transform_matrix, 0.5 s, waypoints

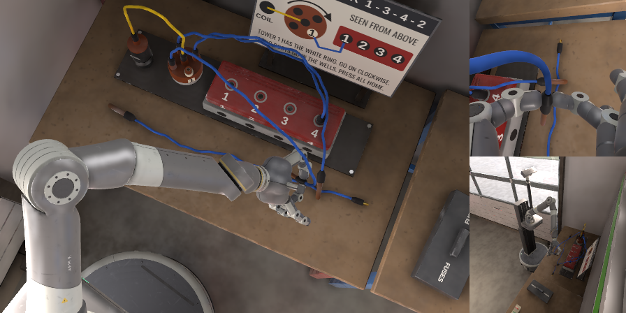R 668 -193 167, 47 -49 -73, -88 -34 -34, 9, tips 0 -19 157, 30 94 176, 0 14 159, -30 94 176. Base. Camera 360 -190 1507, 19 13 -97, 58 -81 0
matrix: 0.083 -0.877 0.473 0.668 -0.799 -0.342 -0.495 -0.193 0.596 -0.337 -0.729 0.167; gripper: 0.009; thumb: 0.000 -0.019 0.157; index: 0.030 0.094 0.176; middle: 0.000 0.014 0.159; ring: -0.030 0.094 0.176
base: 0.000 0.000 0.000

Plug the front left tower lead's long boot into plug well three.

matrix: 0.216 -0.810 0.545 0.748 -0.458 -0.577 -0.677 -0.182 0.862 -0.104 -0.496 0.197; gripper: 0.000; thumb: 0.000 -0.003 0.148; index: 0.030 0.094 0.177; middle: 0.000 -0.012 0.143
